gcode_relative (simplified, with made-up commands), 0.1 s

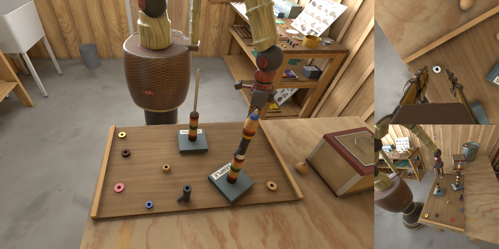R 393 508 75, 1 6 -100, 99 -17 0, 46. Camera 1019 332 622, -72 -10 -69, -18 98 4

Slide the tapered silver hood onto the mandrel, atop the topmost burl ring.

G91 G1 X-0.2 Y1.2 Z-7.9
